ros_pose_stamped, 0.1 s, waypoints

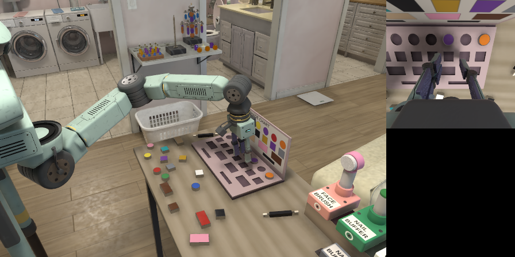R 785 -215 914, 15 -4 -99, -22 -97 0, 40. Base. Camera 202 -755 1492, 49 70 -52, 81 -59 -3
pose: {position: {x: 0.7852, y: -0.2153, z: 0.9138}, orientation: {x: 0.991, y: -0.112, z: 0.076, w: 0.011}}
gripper: {position: 0.0398}
base: {forward: 0.0000, left: 0.0000, turn_left: 0.000}

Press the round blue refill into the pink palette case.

pose: {position: {x: 0.6970, y: -0.2006, z: 0.9138}, orientation: {x: 0.991, y: -0.116, z: 0.073, w: 0.009}}
base: {forward: -0.0002, left: 0.0001, turn_left: 0.000}
